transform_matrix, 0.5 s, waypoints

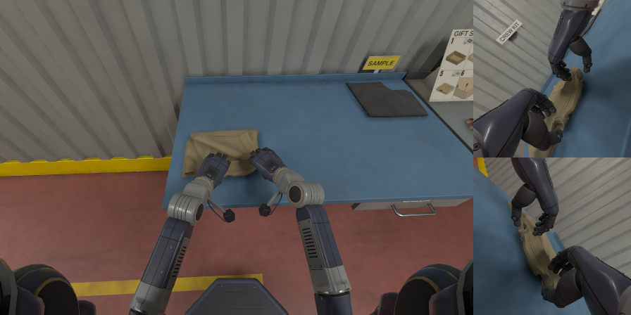R 510 -78 861, 53 2 -85, 63 65 41, 35, tips 15 22 124, 21 72 125, 4 72 125, -12 72 121, -27 73 109. L 491 55 861, 53 2 -85, -74 49 -46, 34, tips 15 -22 124, 21 -71 126, 4 -72 125, -13 -72 122, -28 -73 109. Base. Head 0 53. Camera 106 0 1447, 61 0 -80, 0 -100 0
right matrix: -0.564 0.635 0.528 0.510 0.757 0.653 0.023 -0.078 -0.330 0.413 -0.849 0.861; gripper: 0.035; thumb: 0.015 0.022 0.124; index: 0.021 0.072 0.125; middle: 0.004 0.072 0.125; ring: -0.012 0.072 0.121; little: -0.027 0.073 0.109
left matrix: -0.404 -0.745 0.532 0.491 -0.873 0.488 0.020 0.055 -0.275 -0.456 -0.847 0.861; gripper: 0.034; thumb: 0.015 -0.022 0.124; index: 0.021 -0.071 0.126; middle: 0.004 -0.072 0.125; ring: -0.013 -0.072 0.122; little: -0.028 -0.073 0.109
base: 0.000 0.000 0.000
head: 0.001 0.918

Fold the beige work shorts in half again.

right matrix: -0.567 0.638 0.521 0.508 0.757 0.653 0.023 -0.079 -0.325 0.407 -0.853 0.868; gripper: 0.034; middle: 0.004 0.071 0.125; little: -0.027 0.074 0.109
left matrix: -0.407 -0.749 0.524 0.489 -0.872 0.488 0.021 0.057 -0.271 -0.449 -0.852 0.868; index: 0.021 -0.072 0.126; ring: -0.012 -0.072 0.122
head: 0.002 0.917
